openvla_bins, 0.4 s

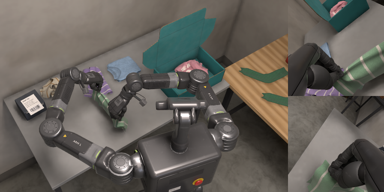R -120 108 1676, 1 58 81, -83 46 -31, 0, tips 15 43 122, 22 47 125, 3 48 126, -13 47 122, -28 49 109. L -235 -32 1766, 6 55 84, -82 51 -28, 0, tips 13 -47 122, 21 -45 124, 3 -50 127, -12 -47 122, -28 -49 109. Base. Camera 1560, 3 -60 -80

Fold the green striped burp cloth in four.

92 153 119 114 112 139 0 128 128 128 128 128 128 128 128 128 128 128 128 128 128 128 91 152 118 118 117 137 1 128 128 128 128 128 128 128 128 128 128 128 128 128 128 128 128 128 128
